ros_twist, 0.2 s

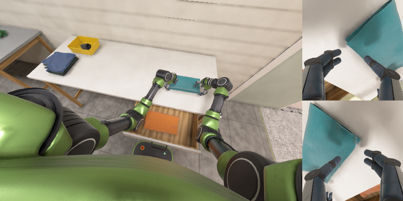R 668 -267 871, 16 14 -98, -73 -65 -21, 55, tips 0 -37 145, 12 36 147, -12 35 147. L 658 -39 870, 16 -15 -98, 71 -67 22, 55, tips 0 37 146, 12 -35 146, -12 -36 147. Base. Camera 98 14 1583, 47 11 -88, 22 -97 0

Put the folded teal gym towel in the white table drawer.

right_twist: {linear: {x: 0.003, y: 0.002, z: -0.015}, angular: {x: 0.00, y: 0.00, z: 0.00}}
right_gripper: {position: 0.056}
right_thumb: {thumb_x: 0.000, thumb_y: 0.000, thumb_z: 0.000}
right_index: {index_x: 0.000, index_y: 0.000, index_z: 0.000}
right_middle: {middle_x: 0.000, middle_y: 0.000, middle_z: 0.000}
left_twist: {linear: {x: 0.005, y: -0.003, z: -0.015}, angular: {x: 0.00, y: 0.00, z: 0.00}}
left_gripper: {position: 0.055}
left_thumb: {thumb_x: 0.000, thumb_y: 0.000, thumb_z: 0.000}
left_index: {index_x: 0.000, index_y: 0.000, index_z: 0.000}
left_middle: {middle_x: 0.000, middle_y: 0.000, middle_z: 0.000}
cmd_vel: {linear: {x: 0.000, y: 0.000}, angular: {z: 0.00}}
